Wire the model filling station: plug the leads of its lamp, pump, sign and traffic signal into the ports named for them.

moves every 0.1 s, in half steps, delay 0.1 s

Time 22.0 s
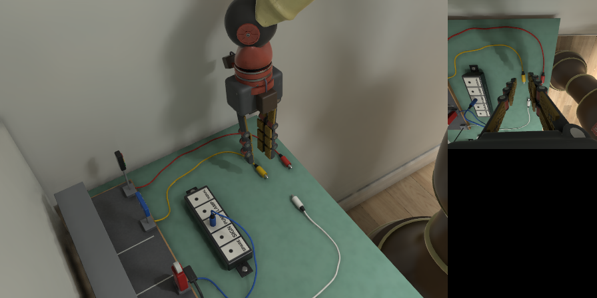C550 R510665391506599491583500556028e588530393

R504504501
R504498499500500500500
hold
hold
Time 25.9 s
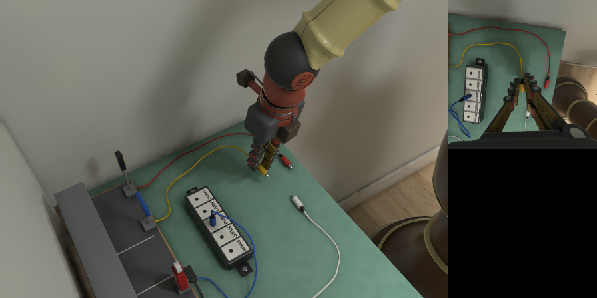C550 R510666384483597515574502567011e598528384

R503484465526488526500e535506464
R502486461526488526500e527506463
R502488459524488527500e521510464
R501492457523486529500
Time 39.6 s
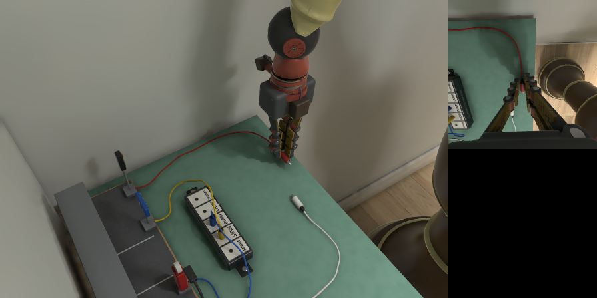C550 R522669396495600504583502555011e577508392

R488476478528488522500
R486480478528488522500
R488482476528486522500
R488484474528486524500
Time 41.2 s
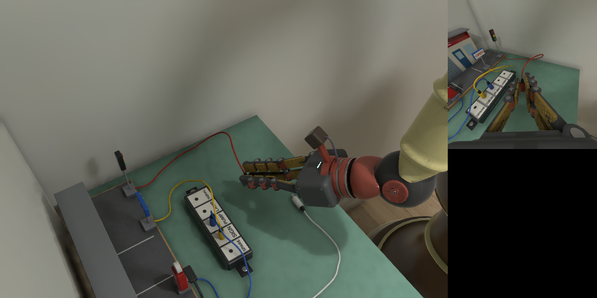C550 R507661371422549540549506587011e598530362

R483496484513472528500
R484496488513472528500
R484496490512472526500
R484496490514472526500
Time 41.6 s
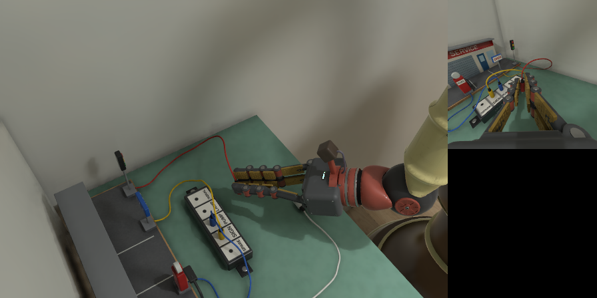C550 R502661366407527525527504596011e596543363

R483498493514474526500e466560515
R469500497511480520500e455552513
R450504504506488513500
R440502507503494506500
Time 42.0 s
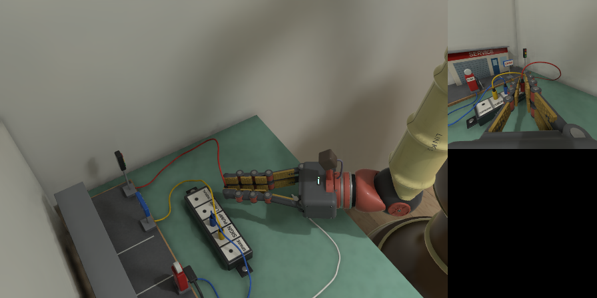C550 R495661365401511513513499599011e589553366

R447502510
R459500510
R471498507
R485496504
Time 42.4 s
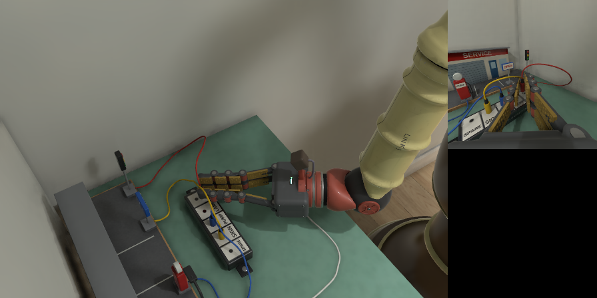C550 R486662366401511511511499599011e585555368

Re509512503
hold
hold
hold
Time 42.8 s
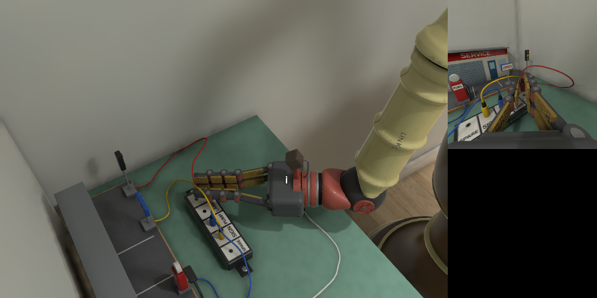C550 R485662367401511512512499599011e585556369

hold
hold
R501496504
hold
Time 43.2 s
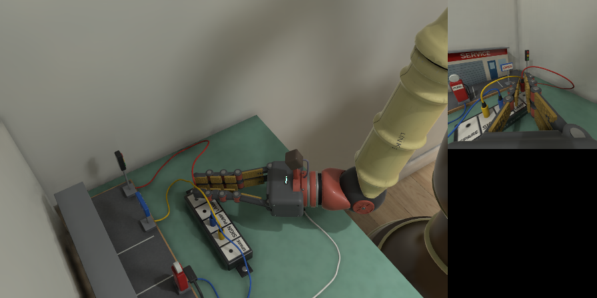C550 R485662367401511512512499599011e585556369

hold
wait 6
R500500502
R499502504
R499502504
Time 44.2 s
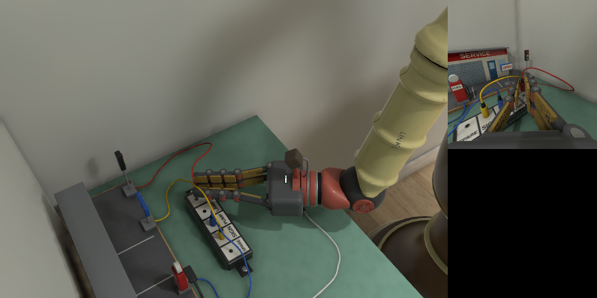C550 R485662367401511512512499599011e585556369

R501504504
R502506502
R502508502
R502510502
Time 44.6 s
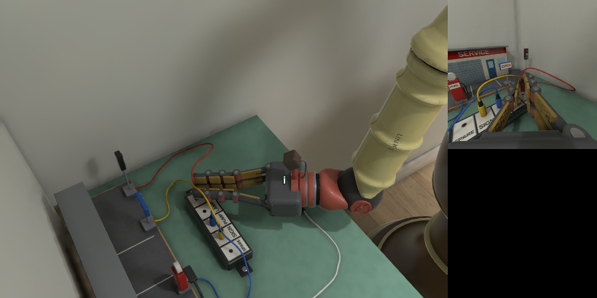C550 R484664367401511512512499599011e584557369

R502512502
R502518502
R502524502
R502522502
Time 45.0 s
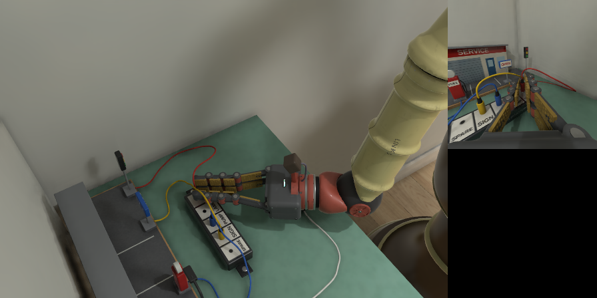C550 R484666367401509512512499599011e583560369

hold
R504512501
hold
R504510501
R504502501
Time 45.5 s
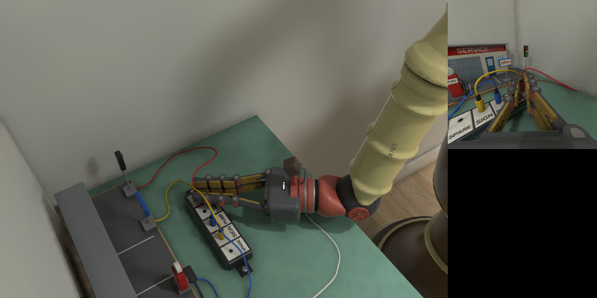C550 R484667367401509512512499599011e583562368

R504496501
R504494501
hold
hold
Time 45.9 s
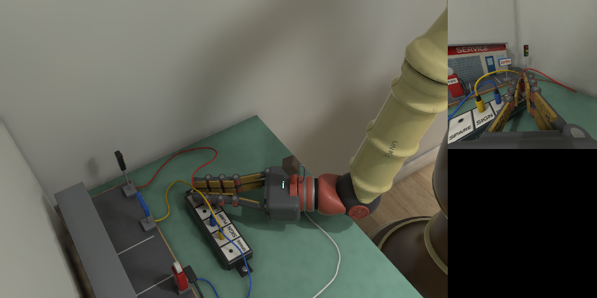C550 R484667367401511512512499599011e583560369

R504494501500500500510
R504494501500500500508
hold
hold
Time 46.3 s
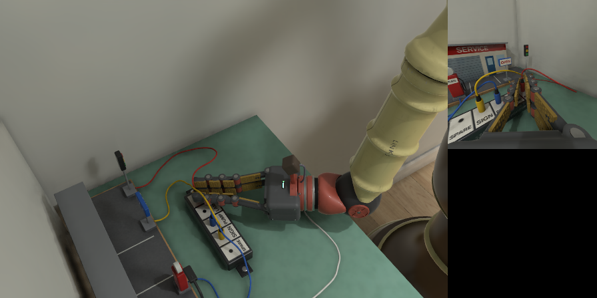C550 R484667367401511512512499599013e583560369

hold
hold
R508496499496502501500
R526492498490504498500e517492493
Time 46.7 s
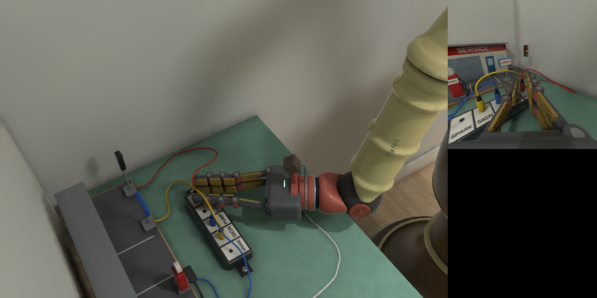C550 R484667367401511512512499599019e583560369

R536490498475510496500
R532488499454518493500
R526492500444524491500
R522492501440528491500
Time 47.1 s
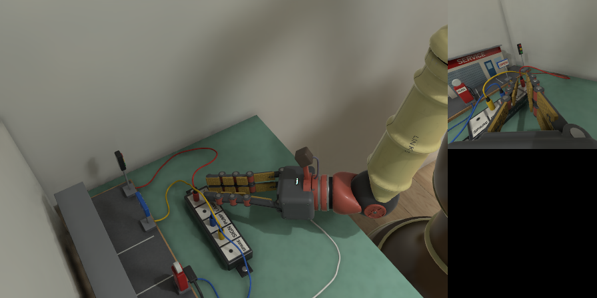C550 R491665367403518517521522595019e588555367

R520492501440532493509
R518492501441534495500
R520492501441534495500
R518490501441536497500
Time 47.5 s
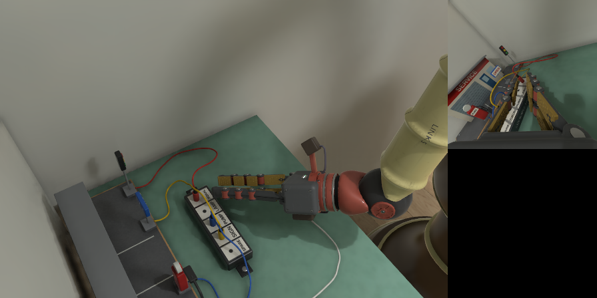C550 R495664367410533527542558570019e593546364

R518490501443538499500
R520492501445540500500
R520492501446542502500
R522492501446544502500
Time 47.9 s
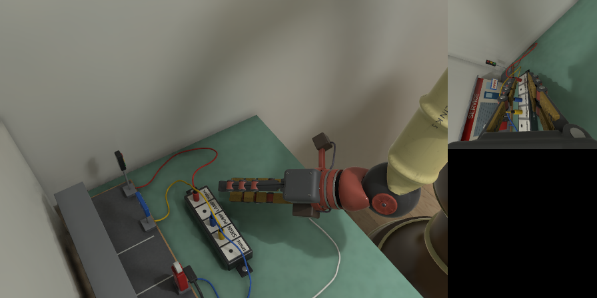C550 R500663366420547536556580520028e599537363

R523492503446544504500
R523492503448546504500
R525492504450548504500
R525490502450550506500
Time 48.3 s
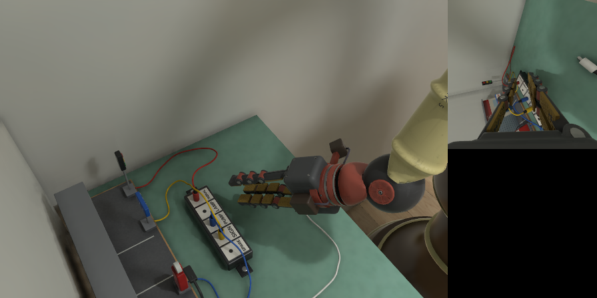C550 R505662366431560540551580469028e602532364

R527494502452550505500
R526494500452550505500
R529494502454552505500
R529492504456552505500
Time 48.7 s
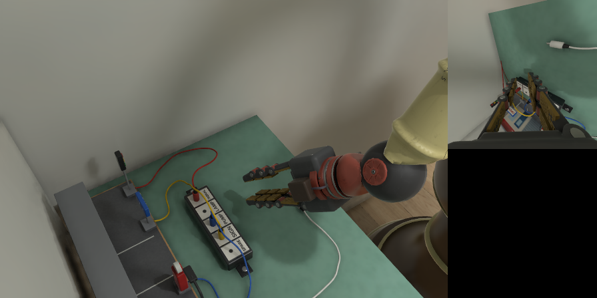C550 R510661366441570541532566432028e604528365

R529494504456554503500
R531494503458554503500
R531496501460554502500
R531496501462554500500
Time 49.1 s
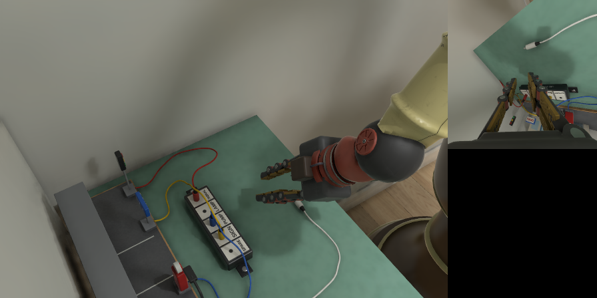C550 R516661365454581537498541409028e607523367

R529496502463556498500
R529498502465556495500
R529500502467554495500
R529500504469554493500
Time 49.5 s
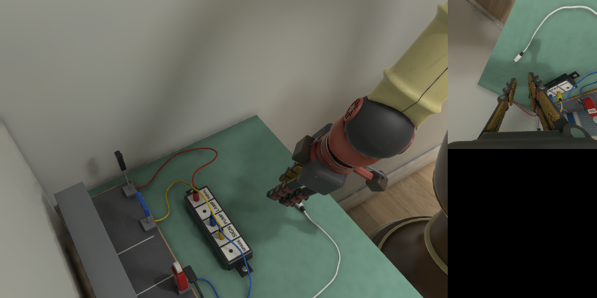C550 R523661365471591528456513411028e606518371

R529502502470556490500
R527506502472556488500
R527510502474554488500
R525512502475554486500
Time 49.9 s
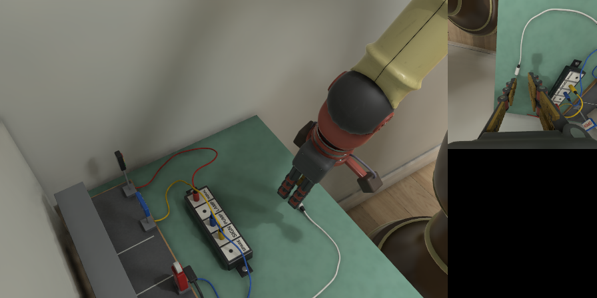C550 R528662364485597518427501432028e604516373

R521516503480542487500
R514518502489522494500
R509514503
hold
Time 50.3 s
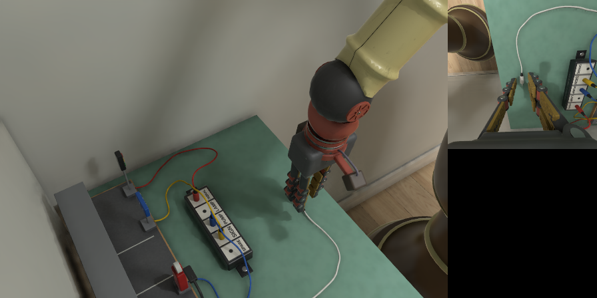C550 R531666364495599509412500452028e600516375

R502498502
hold
hold
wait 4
R502506502500500500496
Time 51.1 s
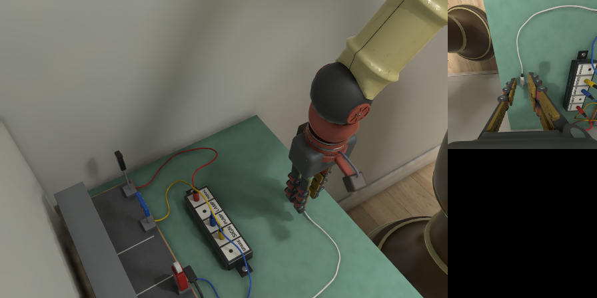C550 R531666365495599510413500451028e600517375

R502516502
R502524502
R500524502
R500522502
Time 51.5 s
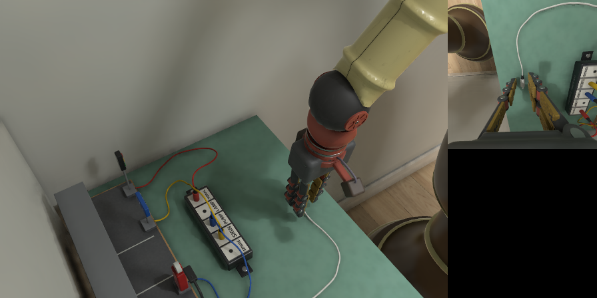C550 R531670365495599510413500451028e598519375

R500518502
R502514502
R502508502
R502502502
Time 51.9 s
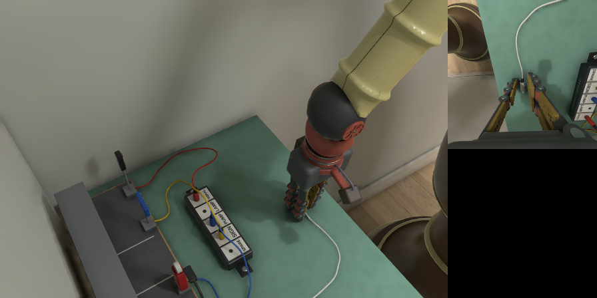C550 R531675365495599510413500451024e596522374

hold
hold
R502500500500502500476
hold
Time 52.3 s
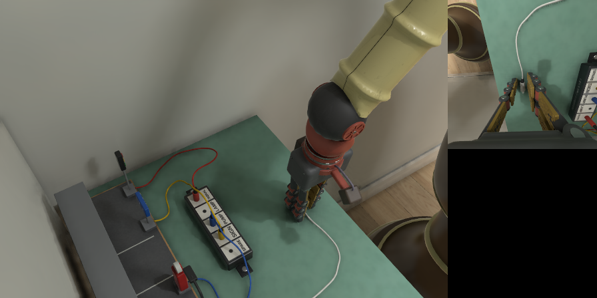C550 R531675365494599509413500452024e596522374

R502498502
hold
hold
hold
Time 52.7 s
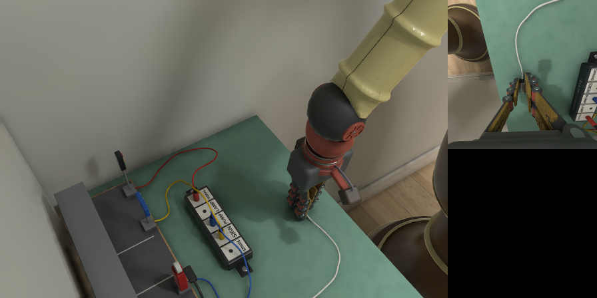C550 R531675365495599510412500452012e595522374

hold
hold
hold
hold
R498480502494502503500
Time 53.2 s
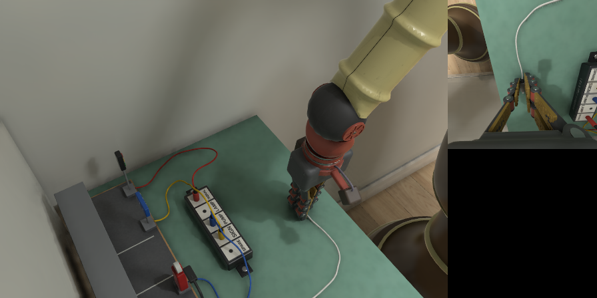C550 R531675365495599510412500452011e595522374

R494466503486508504500
R490462504477514508500
R489468506471518511500
R485474506469520511500
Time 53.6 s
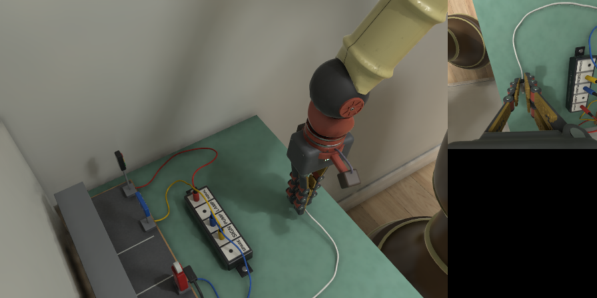C550 R530669365491600498409491459011e599518378

R483478507467520511500
R481482507467520511500
R481484509467520511500
R481484509467520511500
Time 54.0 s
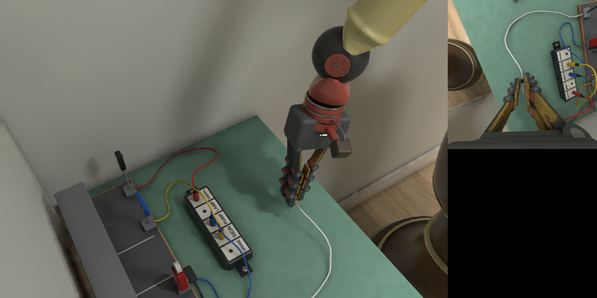C550 R525665367480595475406474479011e605518387

R479486507467520511500
R479488507467520509500
R477490508467520509500e506532525
R475490510467520509500e490524526
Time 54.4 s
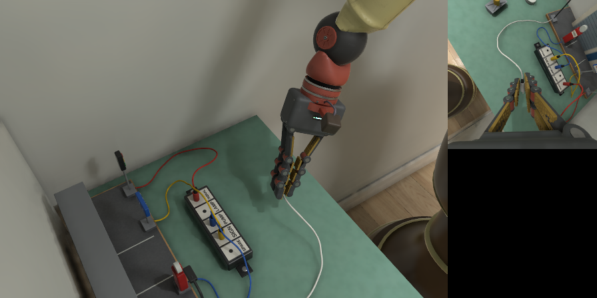C550 R521663368470586459406466498011e609523392

R475490510467520509500e478520526
R473490510467520509500e474520526
R475494510467520507500e470524527
R475494510467520507500e469528525
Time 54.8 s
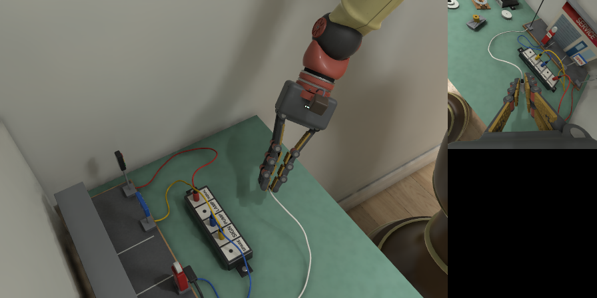C550 R515662370458573446409463520011e606527397

R475494508467520507500e470530525
R475494508466520505500e467532523
R475496508466520505500
R477496508466520505500
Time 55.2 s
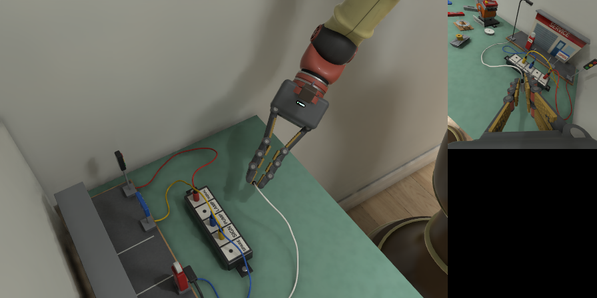C550 R509661372447556436415467541011e600532403

R481496505466520505500e474542516
R480496503466520505500e464540518
R480496501466518505500e462540514
R482496501464516506500
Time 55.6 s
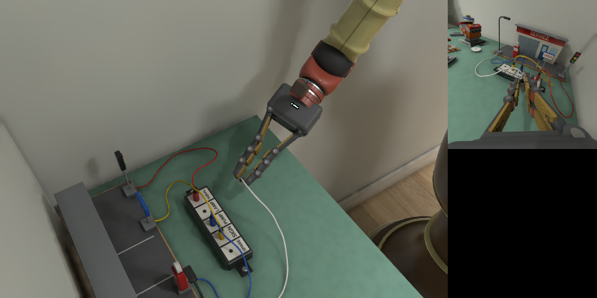C550 R504661374436538433423477560011e595540407

R482496499464516506500
R483496497464514506500
R483498493464512504500
R473502480474506502500
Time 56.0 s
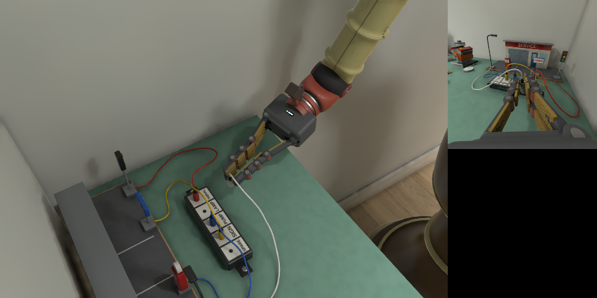C550 R499661374428518433431492572011e589550409

R463506467486504502500
R460504462494502501500
R466500465
R476498473
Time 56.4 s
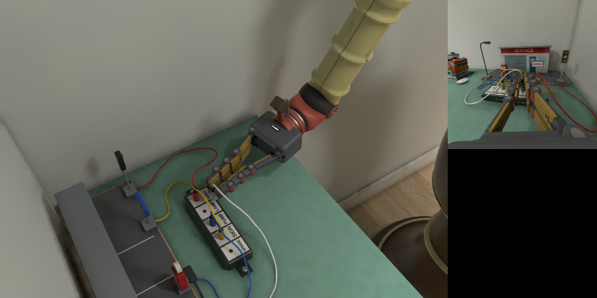C550 R491662367427510433432499574011e583559406

R485498482
R495496491
hold
hold
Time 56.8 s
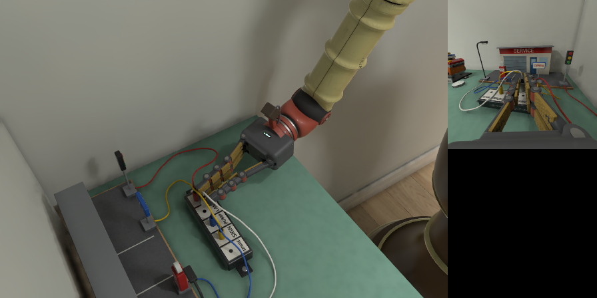C550 R488662364427511433432499574011e581560403

R502496498
hold
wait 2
R504496497
hold
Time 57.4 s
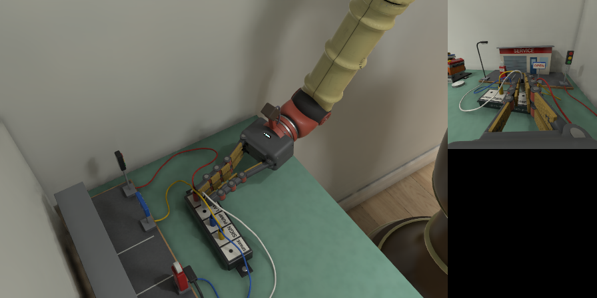C550 R488662364427511433432499574011e581560403

hold
hold
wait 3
R502500500
R500506502
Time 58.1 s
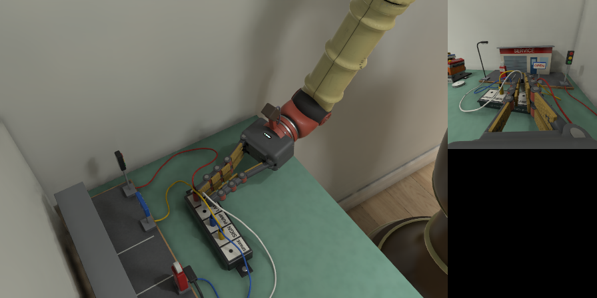C550 R488662364427511433432499574011e581560403

R500508502
R502510500
R502510500
R502512500
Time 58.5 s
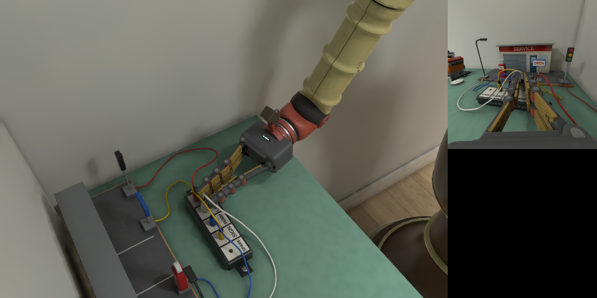C550 R487665364427510433432499574011e580562403

R502518498
R502524498
R504522497
hold
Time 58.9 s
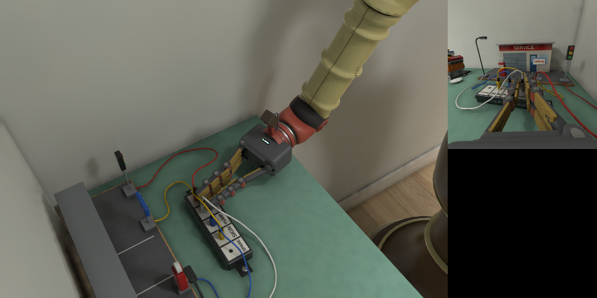C550 R487667364427508432432499573011e579566404

hold
R504502499
R504494499
R506492499
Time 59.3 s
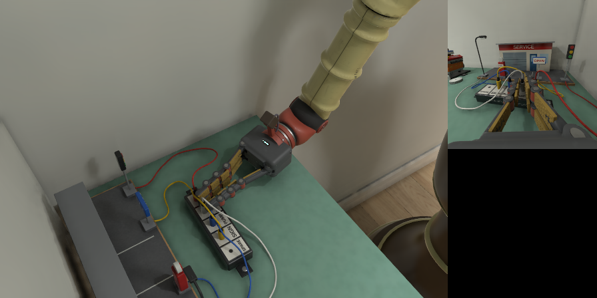C550 R487667364427509433432499574011e579565404

hold
hold
R504492501500500502510
R504492501500500502508
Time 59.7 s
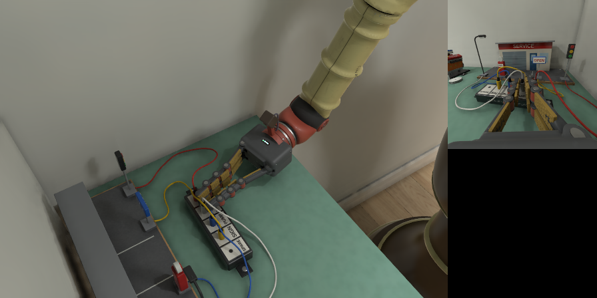C550 R487667364427511433432499574011e580564403

hold
hold
hold
hold
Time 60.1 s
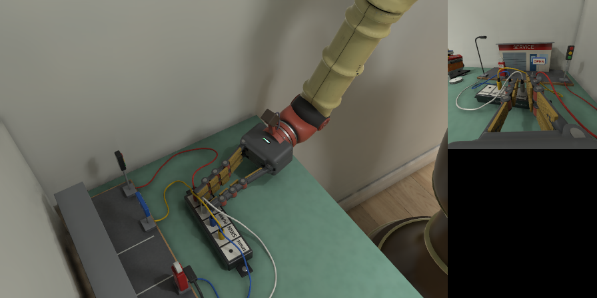C550 R487666364426510433433498574019e580563404

R509496505
R523490517
R537476531505500493540
R547458541512500486540
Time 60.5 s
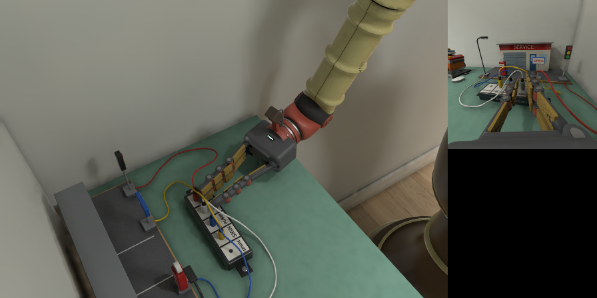C550 R490666367427511433433499574019e581563405

R549440543517498481540
R549434539519498481540
R540432534518498483540
R530438526512498486540e552426498
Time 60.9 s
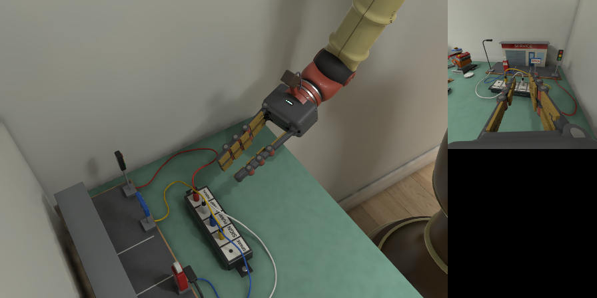C550 R500654376429528436433498574036e591543408

R521448519507498491540
R517458516503500495540
R512470510502500498540
R507484503502498500540
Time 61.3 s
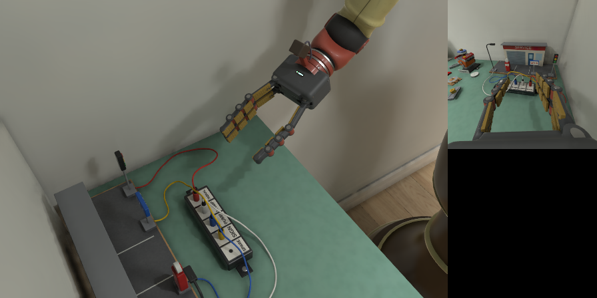C550 R505644380431536437433499574072e601529408

R502492500500498500534
R502496498
hold
hold
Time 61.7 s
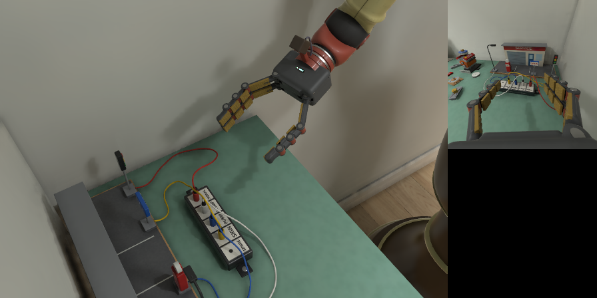C550 R505644380431536437432499573110e602528408

hold
hold
hold
hold
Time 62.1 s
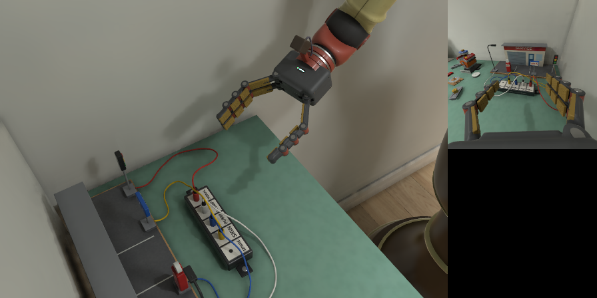C550 R505643380431536437432499573110e602528408

hold
hold
hold
hold
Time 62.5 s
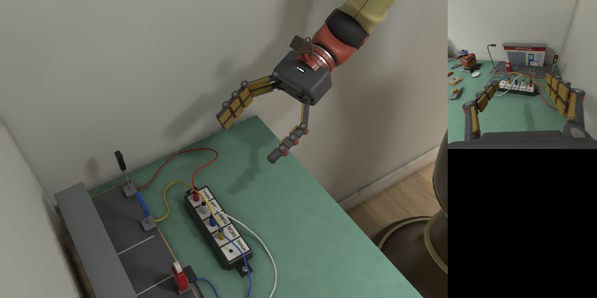C550 R505643380431536437432499573110e602528408

done
